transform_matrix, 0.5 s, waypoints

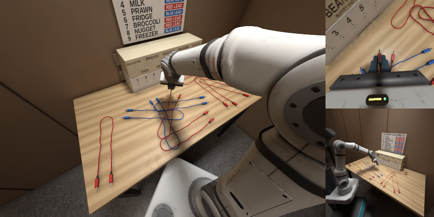R 446 345 84, 46 14 -87, 29 -96 -1, 11. Base. Head 26 52. Camera -9 183 491, 56 27 -78, 43 -90 0
matrix: 0.838 0.286 0.464 0.446 0.248 -0.958 0.144 0.345 0.486 -0.005 -0.874 0.084; gripper: 0.011
base: 0.000 0.000 0.000
head: 0.450 0.902

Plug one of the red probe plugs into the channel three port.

matrix: 0.570 0.766 0.296 0.420 0.669 -0.642 0.375 0.366 0.478 -0.016 -0.878 0.088; gripper: 0.000
head: 0.432 0.901
